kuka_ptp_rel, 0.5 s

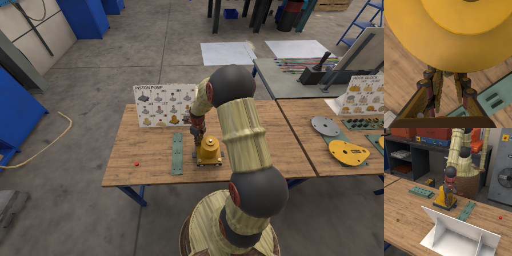R joints 9 11 40 97 -3 35 141, 510 -89 904, -6 -3 -100, -54 84 1, 18. Torso joints 252. Base. Camera 47 160 1737, 56 -25 -79, -40 -92 0

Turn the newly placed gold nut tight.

PTP_REL {A1 -0.15, A2 0.03, A3 0.08, A4 -0.01, A5 -0.04, A6 -0.31, A7 -0.64}
GRIP(28.7)
